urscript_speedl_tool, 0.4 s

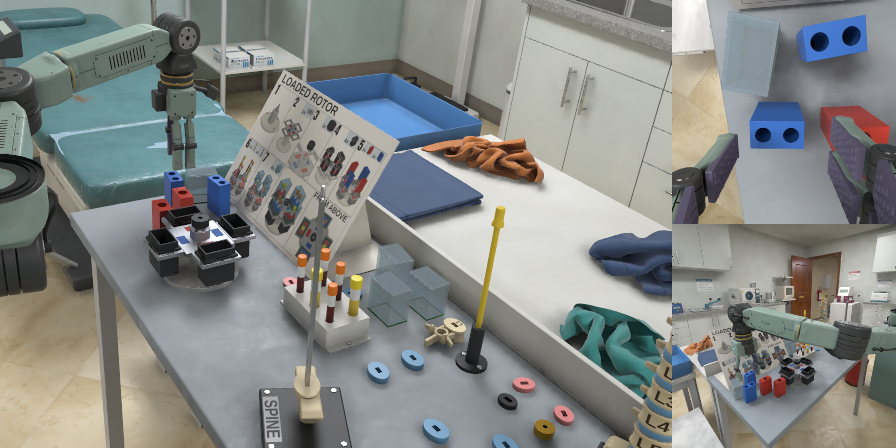R -268 661 1460, 0 100 -1, 46 -1 -89, 64. Base. Camera 788, 4 48 88, 100 -8 0

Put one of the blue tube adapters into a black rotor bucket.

speedl(in_tool([0.000, -0.006, 0.008, 0.00, 0.00, 0.02]), a=5)
rq_move(118)
set_base([0.000, 0.000, 0.000])
